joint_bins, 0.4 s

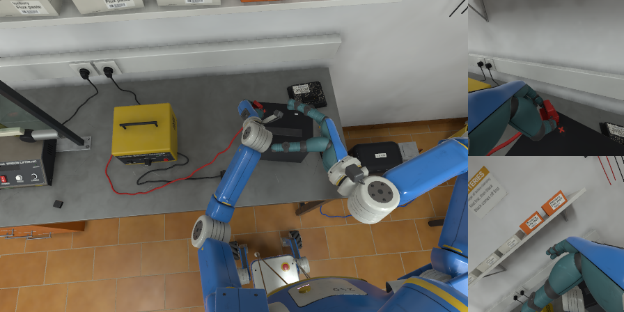R joints 92 54 -54 138 -142 85 -8, 489 48 574, 49 85 -18, 85 -52 -13, 96, tips 15 -12 123, 21 106 124, 4 106 125. L joints 40 14 -26 87 3 -70 90, 724 36 214, 40 -51 -76, -79 -61 0, 11, tips 14 -32 122, 15 -72 125, 6 -45 63. Torso joints 737. Base. Camera 262 197 1116, 31 -5 -95, -16 -99 0

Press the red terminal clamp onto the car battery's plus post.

127 128 127 127 127 126 127 255 128 128 128 128 128 128 128 128 128 125 126 127 121 125 137 129 0 128 128 128 128 128 128 128 128 128 128 128 128 128
